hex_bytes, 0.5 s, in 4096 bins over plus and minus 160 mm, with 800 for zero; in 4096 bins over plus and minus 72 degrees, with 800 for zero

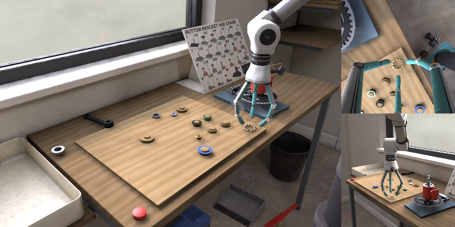R 280 484 887, 0 100 0, -26 0 -97, 56, tips 0 -34 200, 30 17 200, -30 17 200. Base. Camera 532, 0 46 89, 100 0 0

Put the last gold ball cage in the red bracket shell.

7F18068F9800800800ADF800800800800800800800800800800800800
